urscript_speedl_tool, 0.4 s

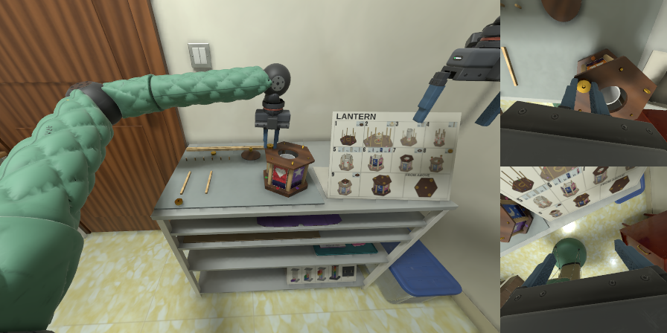R 430 125 349, 0 100 0, 99 0 -16, 110. L 72 291 538, 0 100 0, 99 0 -11, 23. Base. Camera 446, 0 59 81, 100 0 0

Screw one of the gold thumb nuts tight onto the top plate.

speedl(in_tool([0.001, 0.000, 0.001, 0.00, 0.00, 0.00]), a=5) # right
rq_move(0) # right
speedl(in_tool([0.001, 0.000, -0.011, 0.00, 0.00, 0.00]), a=5) # left
rq_move(224) # left
set_base([0.000, 0.000, 0.000])
